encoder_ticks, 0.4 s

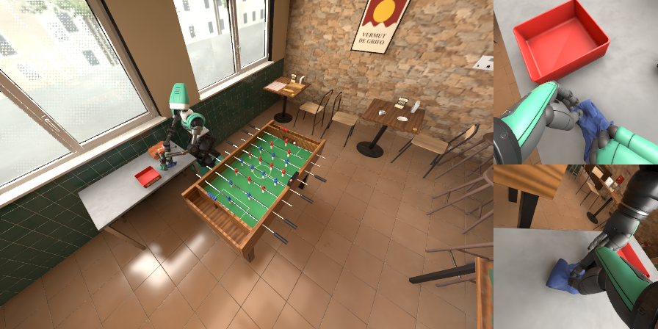R joints 46 3 -61 84 28 -64 13, 468 162 34, 1 1 -100, 64 77 2, 0, tips 15 37 125, 17 53 126, 7 45 63, -10 43 56, -22 42 51. L joints 37 13 -7 79 30 -94 20, 553 190 43, -39 -36 -85, -90 -4 43, 0, tips 19 -44 122, 21 -60 126, 5 -55 125, -12 -50 122, -28 -52 109. Torso joints 260. Base. Camera 635 1816 1436, -41 -53 -74, -74 67 -6
2576,2081,1353,3007,2371,1316,2196,0,15,37,125,17,53,126,7,45,63,-10,43,56,-22,42,51,2471,2201,1971,2950,2392,978,2277,0,19,-44,122,21,-60,126,5,-55,125,-12,-50,122,-28,-52,109,260,0,0,2048

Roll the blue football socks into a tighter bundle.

2570,2081,1353,2992,2362,1329,2201,0,17,60,116,20,30,116,7,45,63,-10,44,56,-21,41,51,2471,2201,1971,2950,2393,978,2276,0,21,-76,103,20,-34,114,5,-44,119,-12,-50,122,-28,-52,109,260,0,0,2048
